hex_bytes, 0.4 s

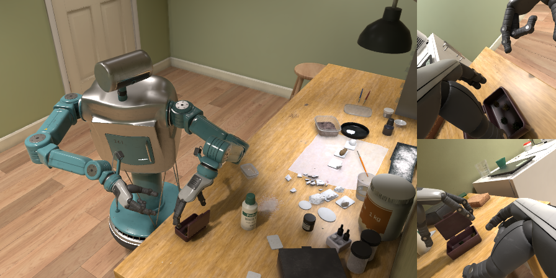R -172 833 882, 93 38 4, 5 0 -100, 47, tips 16 5 124, 15 90 125, 6 44 74. L -50 830 838, 0 100 0, 68 0 73, 96, tips 15 12 123, 21 -106 124, 4 -106 125. Camera 901, 0 55 83, 100 -1 0

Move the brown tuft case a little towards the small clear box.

8017FF80180080080082B8008008008008008008008008007FF7D08767F5804831000800800800800800800800800800
